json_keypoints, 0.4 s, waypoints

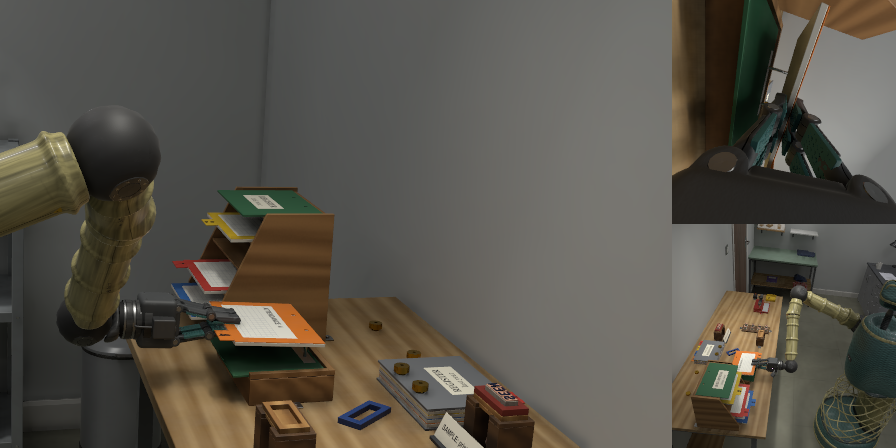R 837 28 900, 98 -17 -6, 6 -1 100, 7. Base. Camera 184 -1546 1467, 46 86 -22, 89 -46 7
{"arm": {"points": [718.9, 47.5, 906.7, 836.3, 27.7, 886.5, 837.8, 27.5, 913.0]}, "base": [0.0, 0.0, 0.000]}

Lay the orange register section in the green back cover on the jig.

{"arm": {"points": [719.7, 47.3, 894.4, 836.8, 27.6, 874.5, 838.5, 27.3, 894.4]}, "base": [-0.1, 0.0, 0.000]}
